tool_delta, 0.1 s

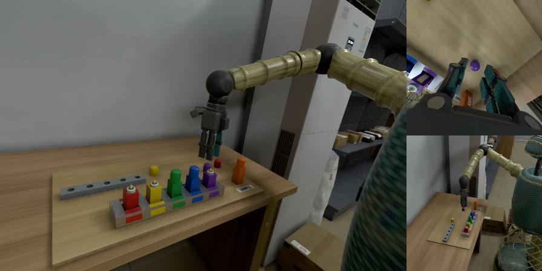R 56 268 663, 0 100 0, 51 0 86, 38. Camera 355, 4 30 95, 99 -13 0

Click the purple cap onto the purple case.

R500501515499500500500
